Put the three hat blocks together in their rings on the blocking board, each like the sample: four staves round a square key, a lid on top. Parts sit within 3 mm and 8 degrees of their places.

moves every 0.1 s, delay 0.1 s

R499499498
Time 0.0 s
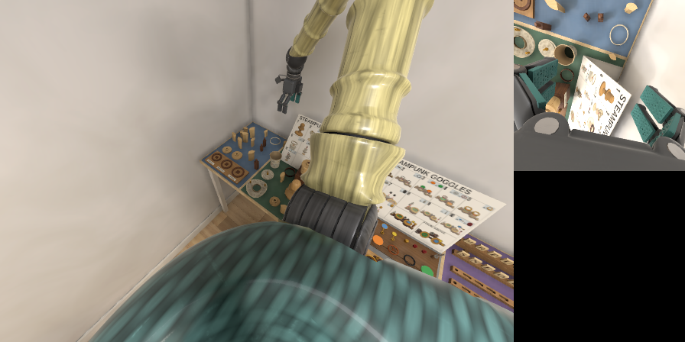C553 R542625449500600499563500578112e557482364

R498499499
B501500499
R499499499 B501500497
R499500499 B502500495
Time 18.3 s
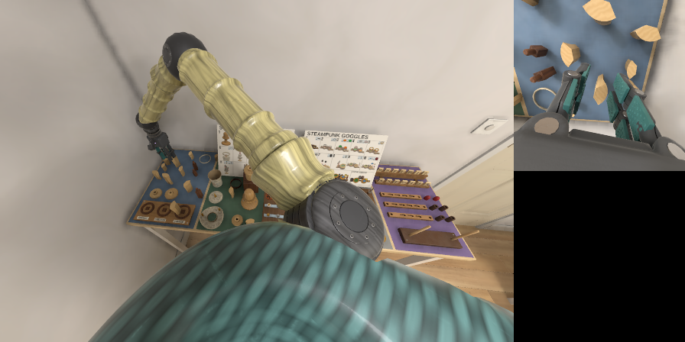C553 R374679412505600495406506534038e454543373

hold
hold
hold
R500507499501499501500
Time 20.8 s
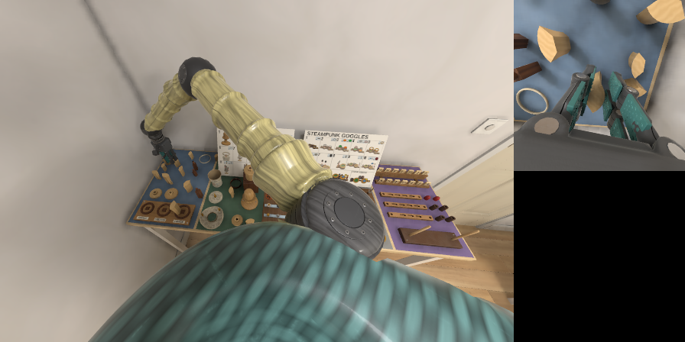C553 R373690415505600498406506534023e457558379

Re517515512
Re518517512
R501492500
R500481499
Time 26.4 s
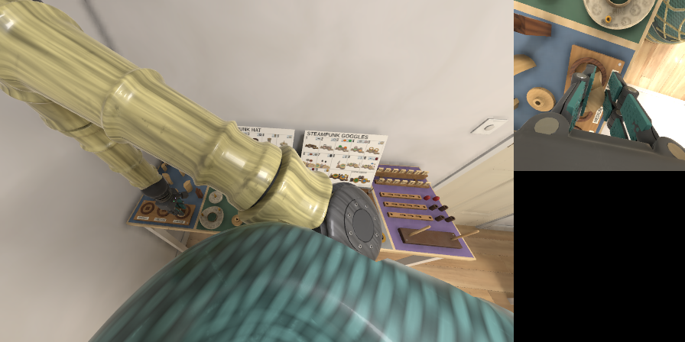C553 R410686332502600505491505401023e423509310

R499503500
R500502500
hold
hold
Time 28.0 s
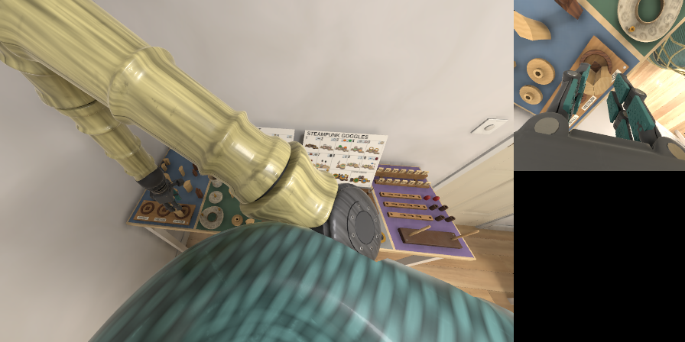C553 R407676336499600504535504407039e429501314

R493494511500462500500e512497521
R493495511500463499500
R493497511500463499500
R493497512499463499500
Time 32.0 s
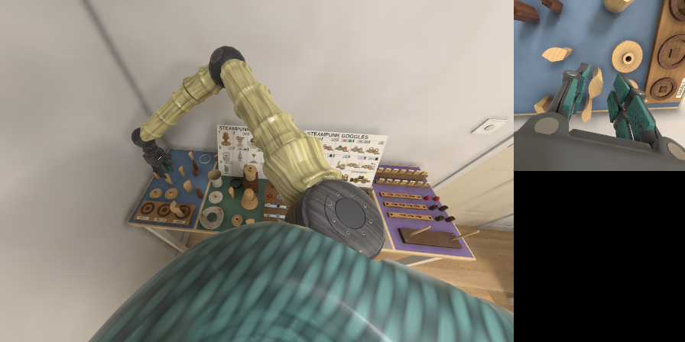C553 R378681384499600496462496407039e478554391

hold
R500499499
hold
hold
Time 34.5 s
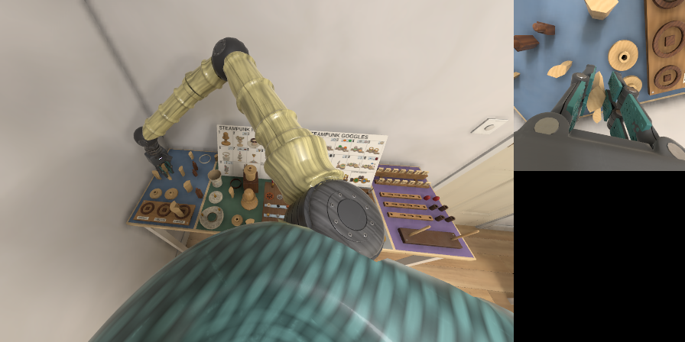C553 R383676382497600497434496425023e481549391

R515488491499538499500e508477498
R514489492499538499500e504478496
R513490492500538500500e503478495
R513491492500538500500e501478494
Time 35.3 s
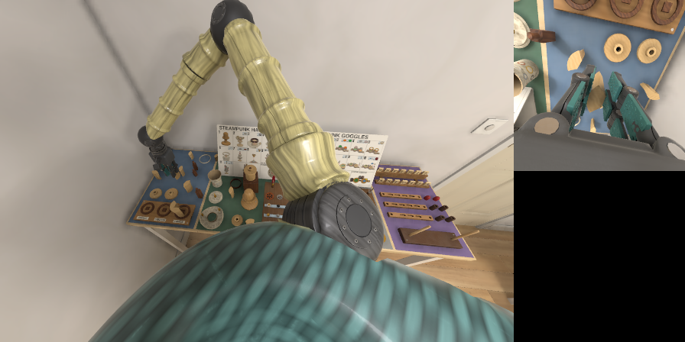C553 R395668375496600501404496529023e485529388

R511494492500538500500e494479489
R511495492500537499500e492480488
R510495492500538500500e491480487
R509495491500538500500
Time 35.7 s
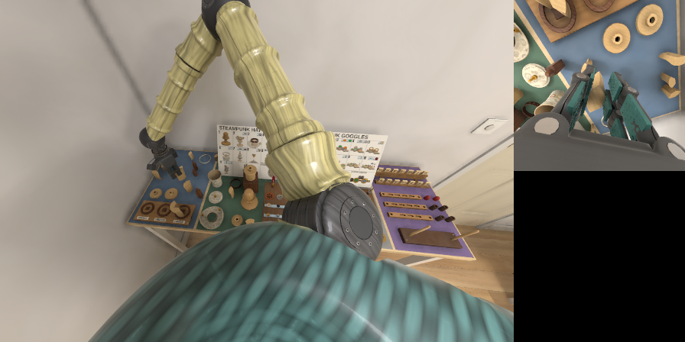C553 R400666372497600504434496575023e482521383

R510496491500538500500
R509496492500538500500
R509497492500537500500e489484485
R508497492500538500500
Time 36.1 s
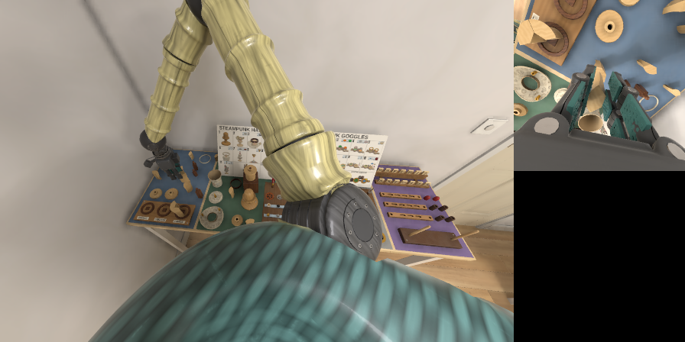C553 R404665368499600505486495599023e477511376

R508497492499538499500
R507497492499538500500
R507498491500537500500e486486481
R507498491500537500500e485487480
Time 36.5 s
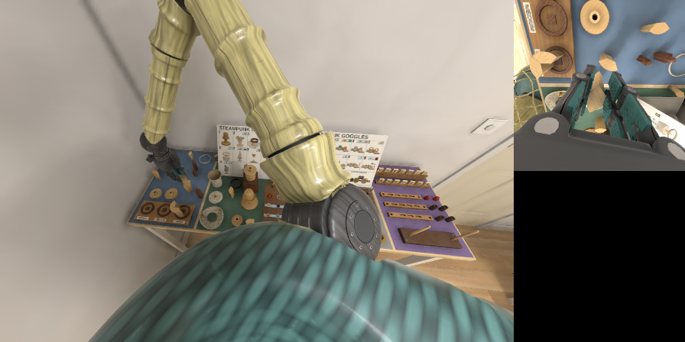C553 R407664365502600504541496591023e472505368

R507498492500538500500e485488480
R506498492500538500500e485489480
R505499492500538500500e486490481
R505500491500537500500
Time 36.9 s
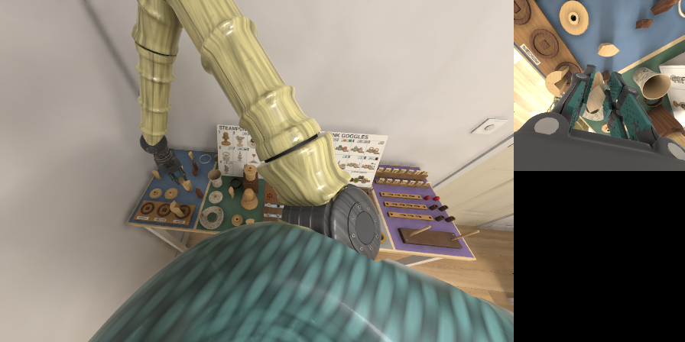C553 R410663362504600502584495554023e465499359

R505500491500537500500
R504500491500537500500
R503500492500538500500e488495484
R503501492500538500500
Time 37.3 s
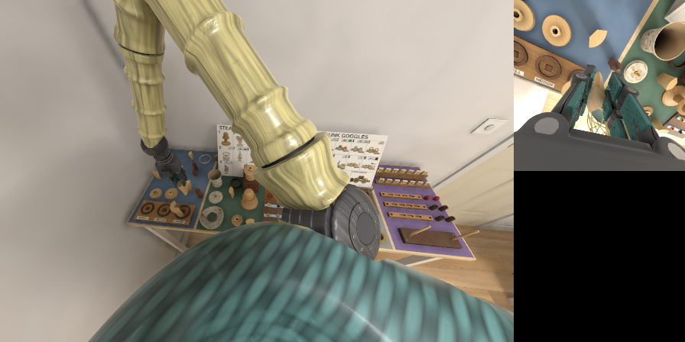C553 R412663358505600500600495501023e459495350

R503502492500537500500
R502502491500537500500
R502502490500538500500
R501503491500538500500
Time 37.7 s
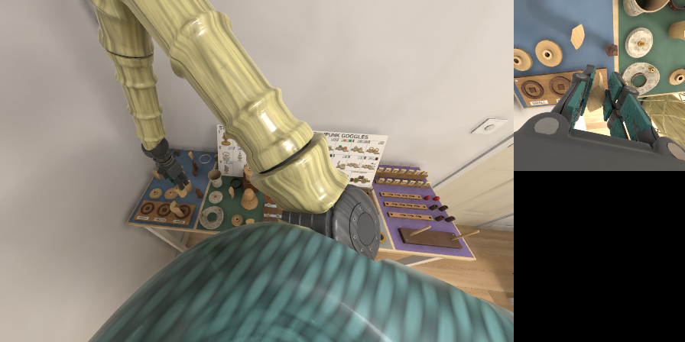C553 R413664354505600498585495447023e453494343

R500504492500537500500e489501488
R499506491500537501500e490502489
R499507490500537501500e488503487
R498509490500537500500e485506486
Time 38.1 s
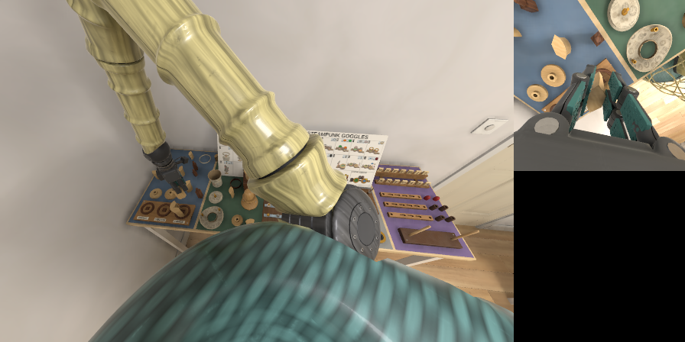C553 R413666351502600496543496410023e448494336

R496513490500536500500e483509488
R495524489500529500500e480519493
R494532490500520500500e478527498
R496532494500511500500e482527503
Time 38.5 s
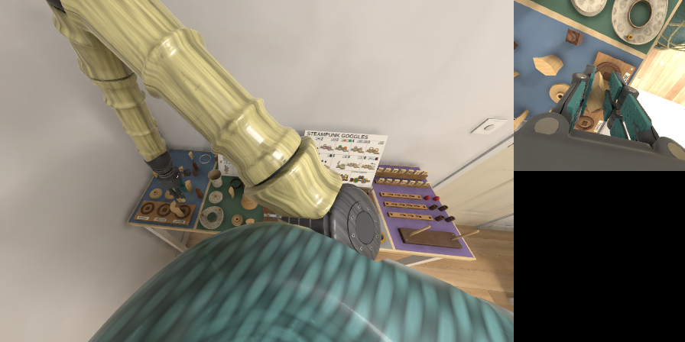C553 R412674346501600496496496400023e440498332

R497525498e489521506
R500513499
R501504500
R500499500
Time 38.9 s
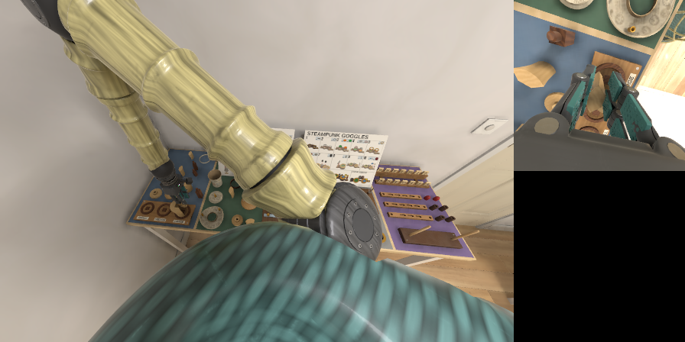C553 R411683345501600496490496401023e435508333

hold
hold
hold
R500502498
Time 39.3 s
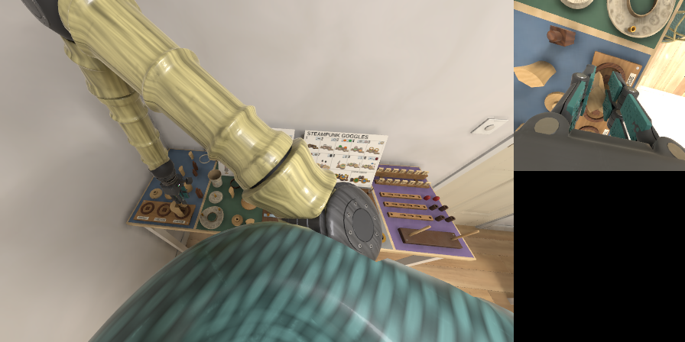C553 R411683345501600496490496401023e435508333

R500504497
R500504496
R499503496
R500503497
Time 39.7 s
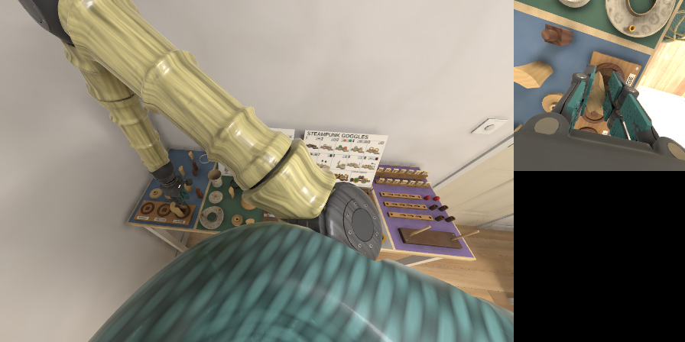C553 R411684344501600496490496401023e434509333

R500503499
R500504500
R500505500
R500504500
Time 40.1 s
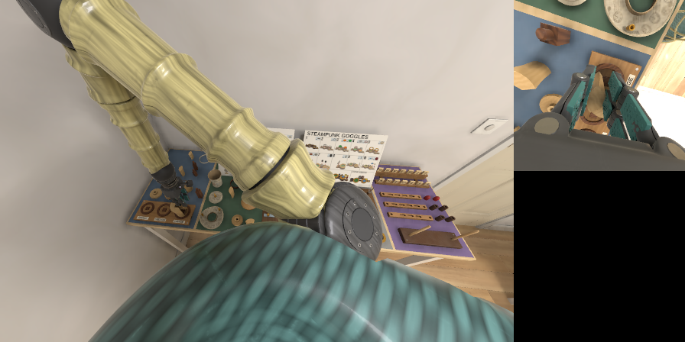C553 R411686344501600496490496401023e433510333

R500503500
hold
hold
R500501500500500500515
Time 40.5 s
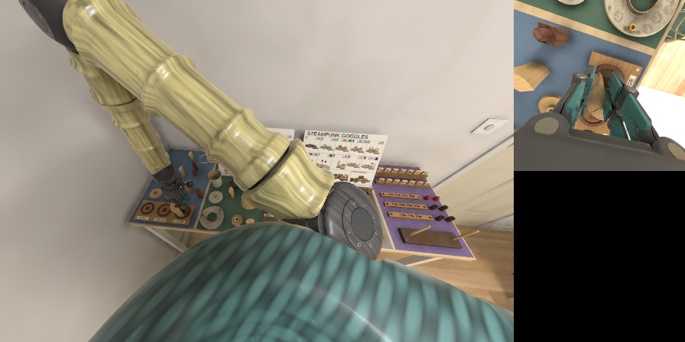C553 R411687344501600496490496401023e433511334

R500501500500500500506
hold
hold
R500498499
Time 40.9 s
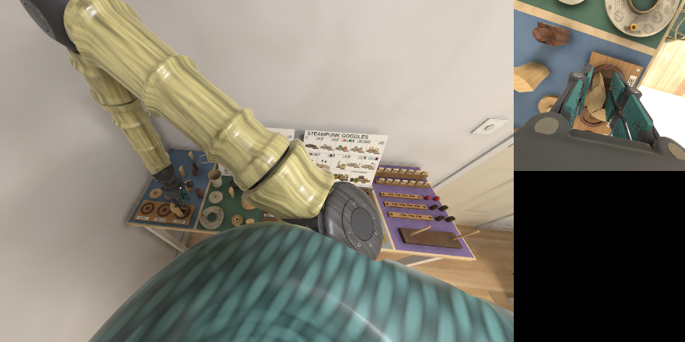C553 R411687344500600496490496401029e433511334

R500490500501499500500
R500482501500496499500
R500481503500484497500
R500486505500474496500
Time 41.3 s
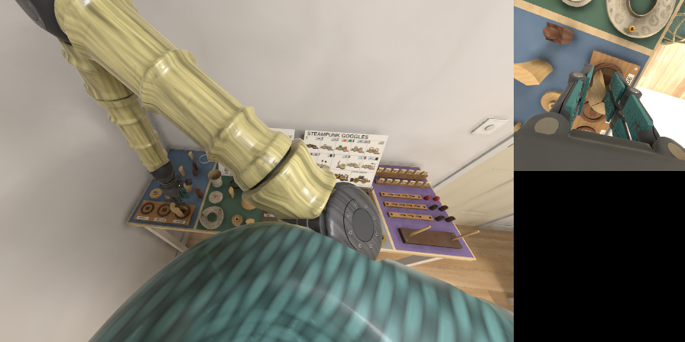C553 R411682344502600496495496400029e434508332

R499493504500480497500
R499498502e494499489
R500500500e491501485
Re491501484
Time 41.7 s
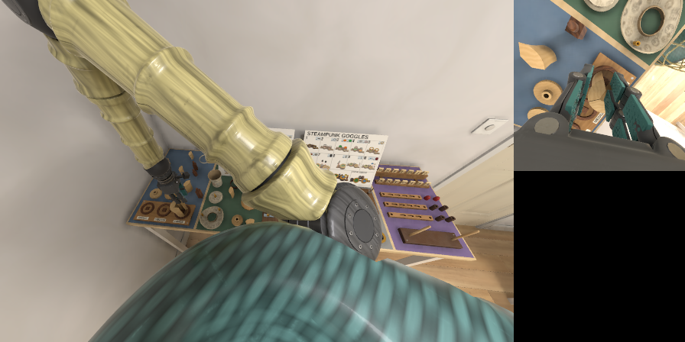C553 R410680345506600497518496402029e433506328

Re492501485
Re491501485
Re491502485
R500500500500499500510e491502484
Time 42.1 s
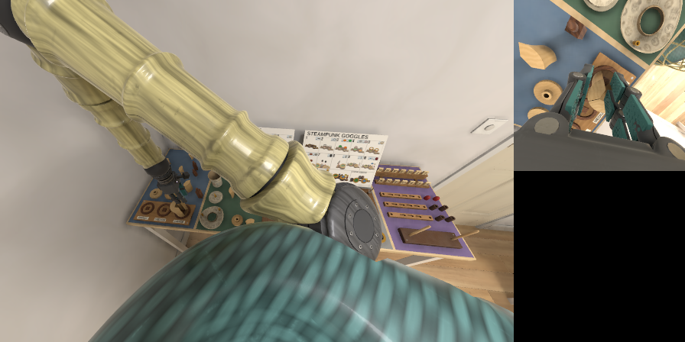C553 R410680346506600497518496402029e430506322

R500498502501489498500e492502483
R499495506502474496500
R499494508502464495500
R499495509502462495500
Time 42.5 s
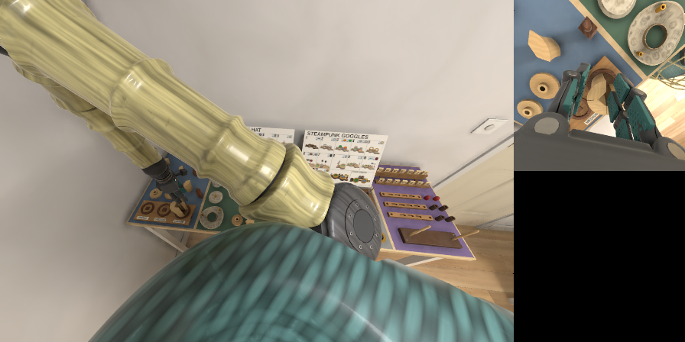C553 R410678347510600500542496409039e426507315

R499496509503462496500
R499497509504462496500
R499497509505462497500
R498497509505462497500
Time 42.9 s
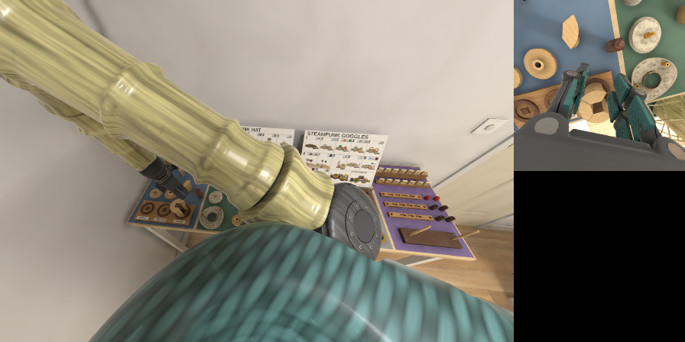C553 R410677351513599511585495447039e424506310

R498497508506462498500
R499498508506463499500
R499498509506463500500
R498498509505462500500
